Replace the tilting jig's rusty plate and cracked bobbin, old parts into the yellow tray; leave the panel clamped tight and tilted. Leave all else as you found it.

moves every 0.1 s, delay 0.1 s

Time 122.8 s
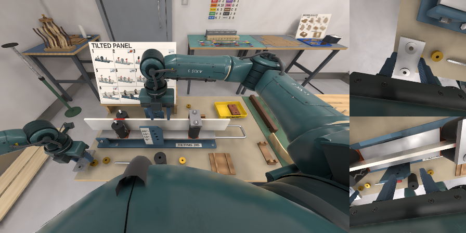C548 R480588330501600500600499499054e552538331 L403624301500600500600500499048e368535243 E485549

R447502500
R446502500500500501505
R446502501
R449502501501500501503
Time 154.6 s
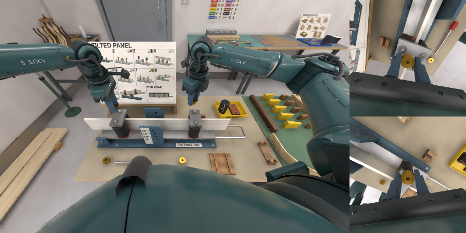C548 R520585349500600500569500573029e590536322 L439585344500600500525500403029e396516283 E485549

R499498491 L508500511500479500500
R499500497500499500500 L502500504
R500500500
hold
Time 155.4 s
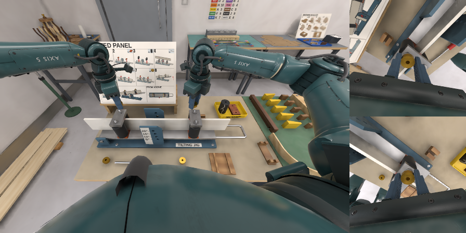C548 R522587345500600500566500575029e593537320 L439587346500600500543500410029e398517285 E485549

R503509497 L495510498
R501508500 L498509499
R500508500 L500508500
R500505500 L500505500
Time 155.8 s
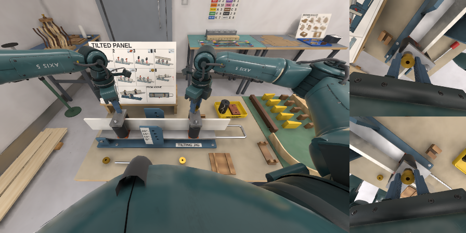C548 R522591345500600500566500575029e593539320 L438591345500600500543500410029e397519285 E485549

hold
hold
R500500500500525500490 L499500501501524500490e500499500
R500500500500550500500 L499500501501549500500
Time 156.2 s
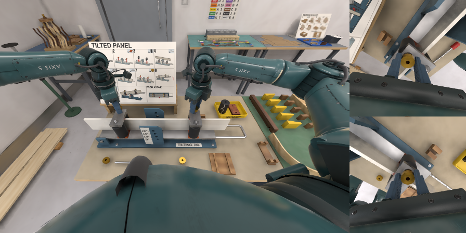C548 R523591345500600500576500565029e593539320 L438592345500600500530500405029e397519285 E485549

R500500500499559500500 L499500501500559501500
R499500499499559501500 L499500501500560501500
R499500499500559501500e500498500 L499500501501559500500
R499500499499559501500 L499500501501559500500
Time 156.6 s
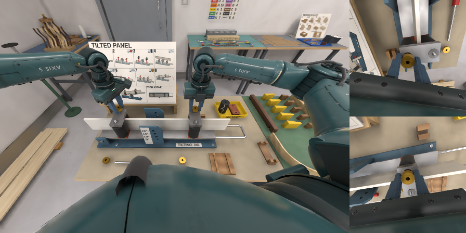C548 R523591345501600500598499481028e593539320 L438592345500600500444500417028e396521284 E485549

R499500499499559501500 L499500501501560501500
R499500499500559501500 L499500501501559501500
R499500499500560501500 L499500501500559500500
R498500500500560502500 L499500501500560500500e500501500
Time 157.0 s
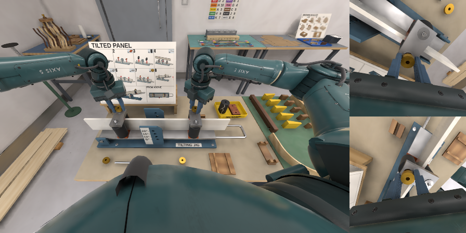C548 R523591345501600500546499411028e593540320 L438592345500600499400500492028e395524284 E485549

R498500500500559502500 L499500501501559501500
R498500500500559501500 L499500501501559501500
R498500500500559501500e500500500 L499500501500560500500
R498500500500559501500 L499500501500559501500
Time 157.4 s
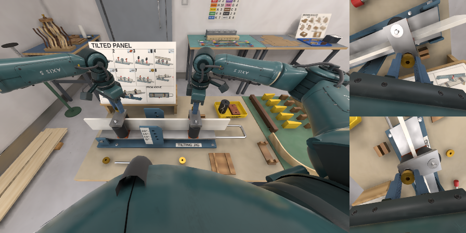C548 R523591345501600500460500408028e593541320 L438592345500600499431501573028e395525284 E485549

R498500501500560501500 L499500501501559501500
R498500501500559501500 L499500501500560501500
R498500501500560501500e500500500 L499500501500560501500
R499500501501560501500 L499500501501559500500
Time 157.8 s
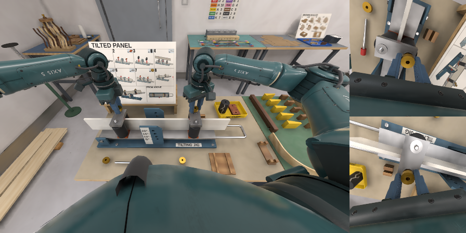C548 R523591345501600499403501474028e593541320 L438592345500600499514501599028e394527284 E485549

R499500501501559501500 L499500501500560500500
R499500501500559501500 L499500501500559501500e501500501
R499500501500559501500 L499500500501559501500
R499500501500559501500 L499500500501559501500
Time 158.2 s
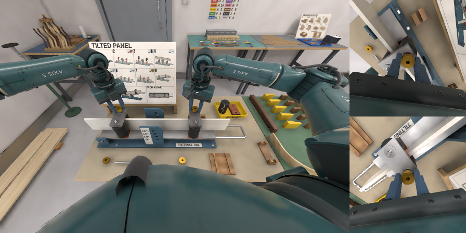C548 R523592345501600500419501559028e593543320 L438592345500600500586500551028e394528284 E485549

R499500501500560501500 L499500500500560501500
R500500501501556501510e502500499 L499500500500556501510
R500500501501535501509 L499500500500535501509
hold
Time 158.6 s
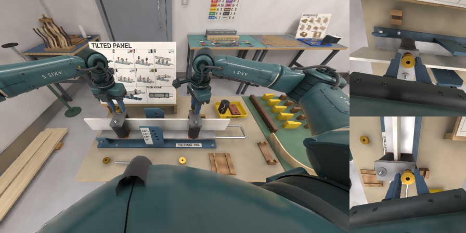C548 R523591345501600500481500598037e593543320 L438592345500600500598500479037e394529284 E485549

R500500500500502501500 L501500500500502500500
R500500500500496500500 L500500500500496500500
R500500499500475500500 L500500500500475500500
R500500500500452500500 L500500500500452500500e500496499
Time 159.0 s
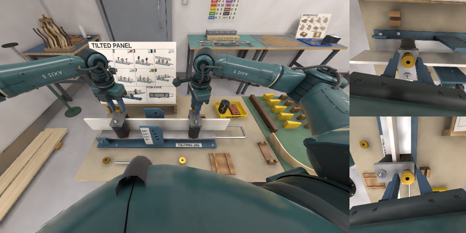C548 R523591345500600500467500594037e593543320 L438592345500600500600500493037e394529284 E485549

R500500500500442500500 L500500500500442499500
R500500500501441499500 L500500500500441499500
R500500500501440499500e501496500 L500500500500440499500
R500500500500440500500 L500500500500440500500
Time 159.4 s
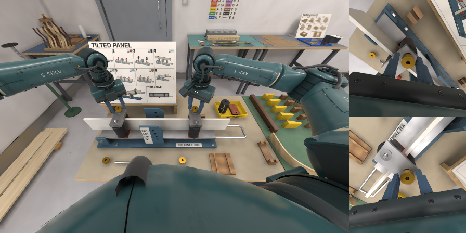C548 R523591345500600500406500535037e593542320 L438592345500600500569500573037e394527284 E485549

R500500500500441500500 L500500500500441500500e501494500
R500501500501441500500 L500501500500441500500
R500500500501441500500 L501500500500441499500
R500500500500441499500 L501500500500441499500
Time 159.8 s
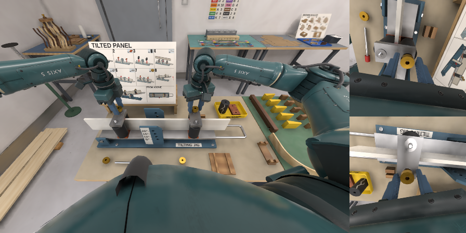C548 R522591345500600500414500448037e593542320 L438592345500600500486500599037e395526284 E485549

R500500500500441499500 L500500500500441500500
R500500500501441500500e500497500 L500500500500441500500
R500500500501440500500 L500500500501440500500
R500500500500440500500 L500500500501440500500e501494500
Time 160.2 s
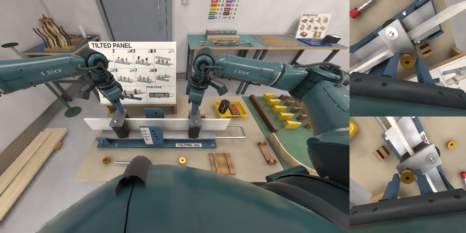C548 R522592345500600500487500401037e593541320 L438592345500600500414500551037e395525284 E485549

R500500500500441499500 L500500500500441499500
R500500500501440499500 L500500500500441499500
R500500500500441500500 L500500500500441500500
R500500500500441500500e501496500 L500500500500440500500e503493501
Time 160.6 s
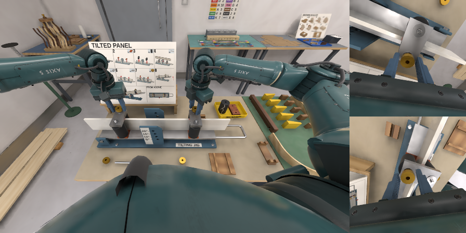C548 R522592345500600500569500428037e593541320 L438592345500600500406500465037e395523284 E485549

R500500500500441500500 L500500500500440499500
R500499500501440499500 L500499500500440499500
R500499500501440499500 L500500500500441500500
R500500500500441500500 L500500500500441500500
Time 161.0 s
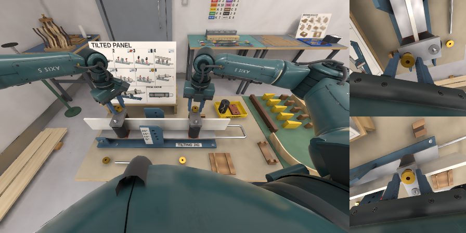C548 R523591345500600500600500509037e593539320 L438592345500600500469500405037e396521284 E485549

R500500500500440500500 L500500500500440499500
R500500500500445499481 L500500500500445499481e502493500
R500500500500465499500 L500500500500465500500
R500500500500488500500
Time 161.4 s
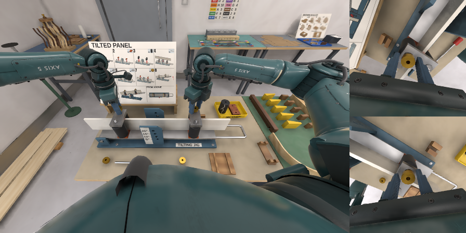C548 R523591345500600500567500574029e593539320 L438592345500600500542500409029e397518285 E485549

hold
R500501500500504500500 L500500501500504500500
R500501500500525500500 L500500501500525500500
R500501500500548501500e500497500 L500500501500548500500
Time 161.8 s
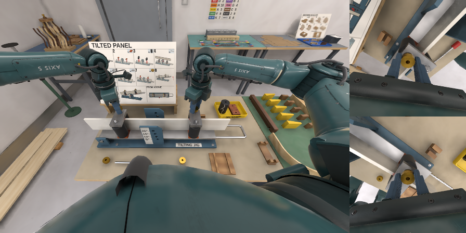C548 R523591345500600500577500564028e593539320 L438592345500600500528500404028e397519285 E485549

R499501500500557501500 L500500501500558500500
R499501499500559501500 L500500501500560500500
R499501499500560501500 L500500500500559501500
R499501499500559501500 L500500500500559501500
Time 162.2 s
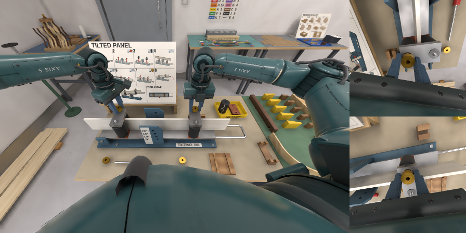C548 R523591345501600500598499481028e593539320 L438592345500600500444500417028e395522284 E485549

R499501499500559501500 L500500500500560501500e500503501
R499501500500559502500 L500500500500559501500
R499501500500559502500 L500500500500559501500
R498501500500560502500 L499500500500560501500
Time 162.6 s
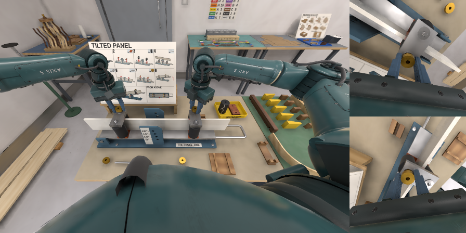C548 R523591345501600500547499412028e593540320 L438592345500600500400500491028e395524284 E485549

R498501500500560501500 L499500500500560501500
R498501500500560501500e500501500 L499500500500559501500
R498501500501560501500 L499500500500560501500e500501500
R498501500501559501500 L499500500501560501500
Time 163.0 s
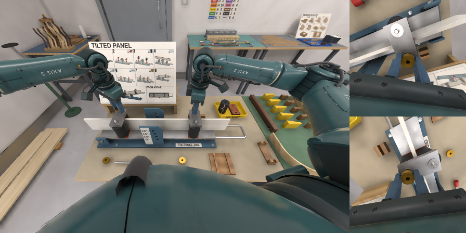C548 R523591345501600499460500408028e593541320 L438592345501600499431501573028e395526284 E485549

R498501501500559501500 L499500500501560501500
R498501501500559501500 L498500500501559501500
R499501501501560501500 L498500500501560501500
R499501501501560501500e501500499 L498500501501559501500e500498499
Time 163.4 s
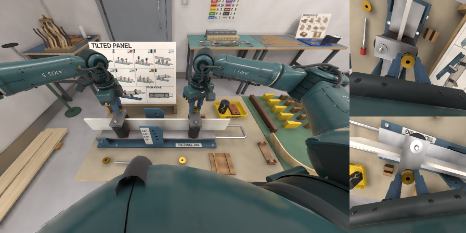C548 R523592345501600499403500474028e593542320 L438592345501600499515500599028e394527284 E485549

R499501501500559501500 L498500501501559501500
R499501501500560501500 L498500501501560501500
R499501501500560501500 L498500501501559501500
R499501501500559501500 L498500501501559501500
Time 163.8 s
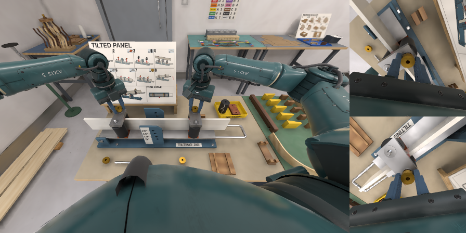C548 R523591345501600500419501559028e593542320 L438592345500600500586500551028e394528284 E485549

R499501501500560501500 L498500501500560501500
R499501501500555501510e502500499 L499500501500555501510
R500500501501535501509 L499500501501534501509
R500500501501513501500 L500500501500512500500
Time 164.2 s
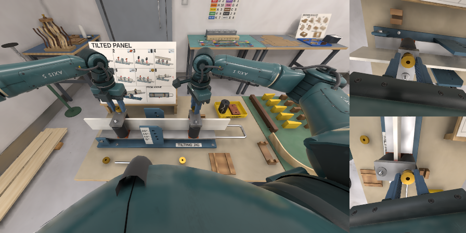C548 R523592345500600500480500598037e593543320 L438592345500600500598500480037e394529284 E485549

R500500500 L500500500500502500500
hold
hold
hold
R500500500500475500500 L500500500500475500500
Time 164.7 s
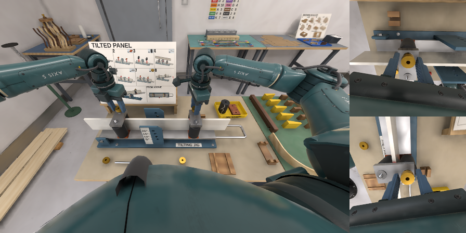C548 R522592345500600500482500598037e593543320 L438592345500600500598500478037e394529284 E485549

R500500500500450500500 L500500500500450500500
R500500500500441499500 L500500500500442499500e501496501
R500500500501440499500 L500500500500440499500
R500500500501441500500 L500500500500440499500
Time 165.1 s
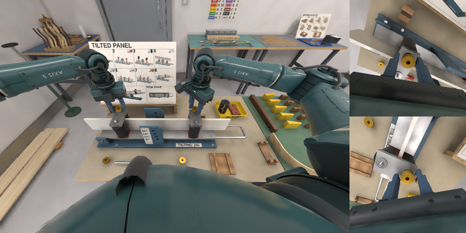C548 R522592345500600500423500564037e593543320 L438593345500600500589500546037e394528284 E485549

R500500500500441500500 L500500500500441500500
R500500500500440499500 L500500500500441500500
R500500500501441499500 L500500500500441500500e501496500
R500500500501440500500e501496500 L500500500500440499500
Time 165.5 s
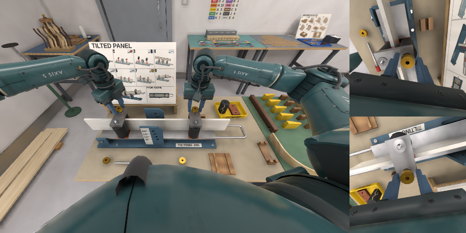C548 R522592345500600500402500480037e593542320 L438593345500600500520500598037e394527284 E485549

R500500500500440500500 L501500500501441499500
R500500500500440500500 L500500500500440500500
R500500500500441499500 L500500500500441500500e501495500
R500500500501441499500 L500500500500441500500
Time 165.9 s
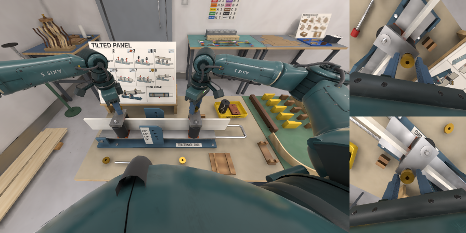C548 R522591345500600500455500410037e593541320 L438592345500600500435500576037e395525284 E485549

R500500500501441500500 L500500500500441499500
R500500500500442500500 L500500500500441499500
R500500500500441499500 L500500500500441500500e502492500
R500500500500441499500 L500500500500441500500
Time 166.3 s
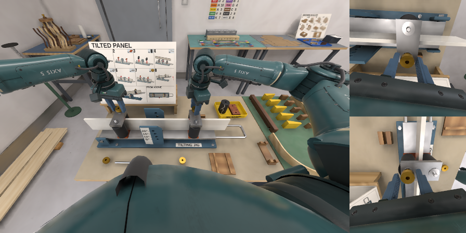C548 R522592345500600500541500409037e593541320 L438592345500600500400500497037e395523284 E485549

R500500500500441500500e501495500 L500499500500441500500
R500500500500440500500 L500500500500440500500
R500500500500441500500 L500500500500441500500
R500500500501440500500 L500500500500441500500
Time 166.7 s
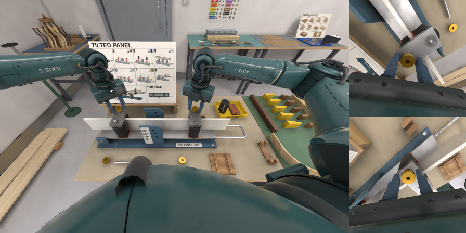C548 R522591345500600500597500475037e593539320 L438592345500600500439500420037e396521285 E485549

R500500500501440500500 L500500500500440500500
R500500500500440499500 L500500500500440499500
R500500500500445499481 L500500500501445499481e502492500
R500500500500466500500 L500500500500465500500
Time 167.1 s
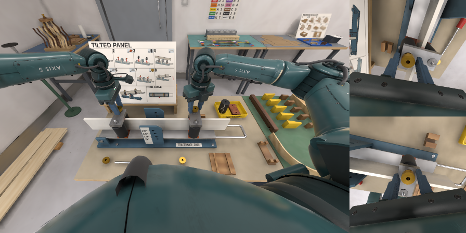C548 R522591345500600500580500560036e593539320 L438592345500600500524500403037e396519284 E485549

R500500500500488500500
hold
R500500500500504500500 L500499501500505500500
R500500500500525500500 L501500501500525500500
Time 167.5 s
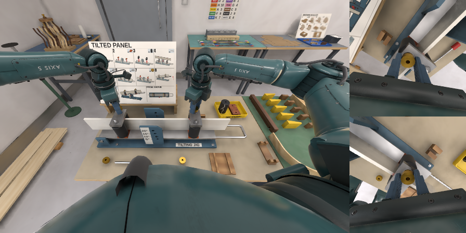C548 R523591345500600500567500575028e593539320 L438592345500600500543500410029e397518285 E485549

R500500500500547500500 L501500501500547500500
R499500500500557501500e500498500 L500500501500558500500
R499500500500559501500 L500500501500561500500
R499500499500560501500 L500500500500561500500
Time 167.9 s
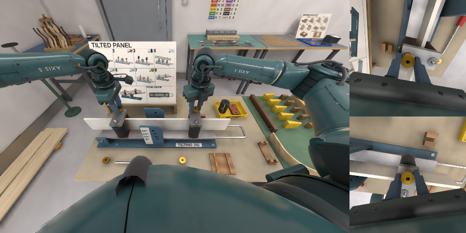C548 R523592345500600500599500515028e593539320 L438593345500600500476500403029e396521284 E485549

R499500499500560501500 L500500500500560501500
R499500499500560501500 L500500500500560501500
R499500500500560501500 L500500500500560500500
R499500500500560502500e502499499 L500500500500560501500
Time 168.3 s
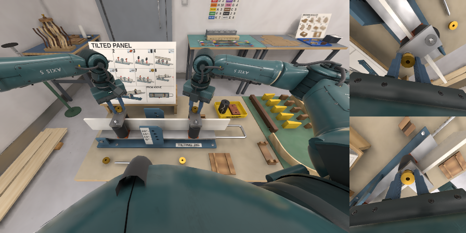C548 R523592345501600500573499432028e593540320 L438593345500600500409500459029e395524284 E485549

R498500500500559502500 L500500500500560501500
R498500500500559501500 L499500499500559501500
R498500500500560501500 L499500499500559501500e499500499
R498500500500560501500 L499500500500560501500
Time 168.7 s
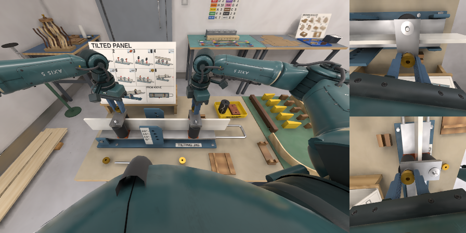C548 R523592345501600499493499400028e593541320 L438593345500600500411500546029e395525284 E485549

R498500500500560501500 L499500500500560501500
R498500501501560501500 L498500500500560501500
R498500501501559501500 L498500500500559501500
R499500501500559501500e500499500 L498500500501559501500
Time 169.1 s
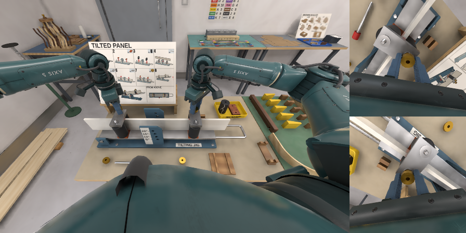C548 R523592345501600500417500444028e593542320 L438593345500600499481501598029e394527285 E485549

R499500501500560501500 L498500501501560501500
R499500501501560501500 L498500501500560501500
R499500501500560501500 L498500501500560501500e501499501
R499500501500559501500 L498500501500559501500
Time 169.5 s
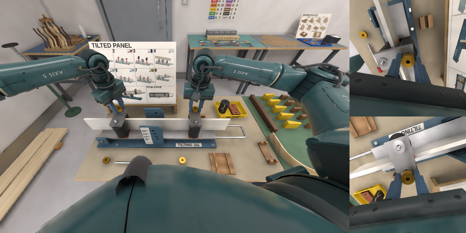C548 R523592345501600500404501529028e593542320 L438593345500600499564500577029e394528285 E485549

R499500501500560501500 L498500501500559501500
R499500501500560501500 L498500502501560501500
R499500501501555501510 L498500502501555501510
R500500501501534501509 L499500502500534501508
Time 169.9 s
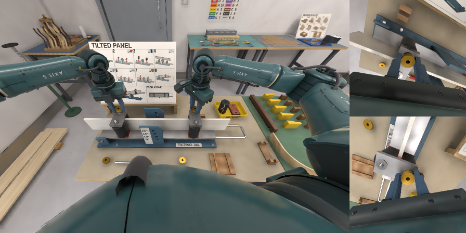C548 R523592345501600500462501593029e593544320 L438593345500600500600500498029e394529284 E485549

R500500500500513501500 L500500500500513500500
hold
R500500500500496500500 L500500500500495500500
R500500500500475500500e501496500 L500500501500475500500
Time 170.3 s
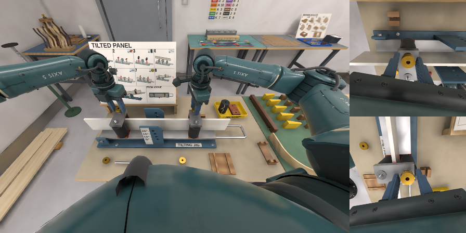C548 R522592345500600500482500598037e593544320 L438593345500600500598500478037e394529284 E485549

R500500500500452499500 L500500500500453500500
R501500500501442499500 L500500500500442500500e500495499
R500500499500441500500 L500500500500440500500
R500500500500441500500 L500500500500441500500
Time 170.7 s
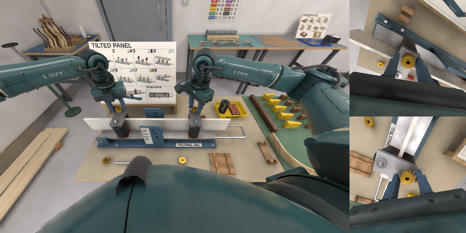C548 R523592345500600500423500564037e593542320 L438593345500600500589500546037e394528284 E485549

R500500500501440500500 L500500500500441499500
R500500500501440499500 L500500500500440499500
R500500500500441499500e500495501 L500500500500441500500e500494499
R500500500500441500500 L500500500500441500500
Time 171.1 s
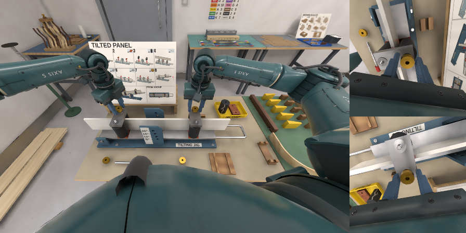C548 R523592345500600500402500479037e593541320 L438592345500600500519500598037e395527284 E485549

R500500500500441500500 L501499500501441500500
R500500500501441500500 L500500500501441499500
R500500500501440500500 L500500500500440499500
R500500500501440499500 L500500500500440499500
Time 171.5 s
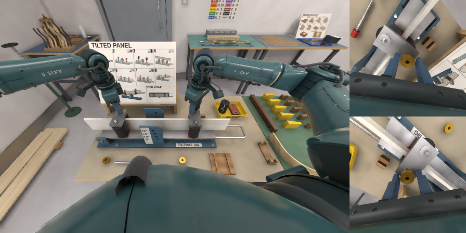C548 R522592345500600500454500411037e593541320 L438592345500600500436500577037e395526284 E485549

R500500500500440499500 L500500500500440500500e501495500
R500500500500440499500 L500500500500440500500
R500500500500441500500 L500500500500441500500
R500500500500441500500e501496500 L500500500500441499500e501495500
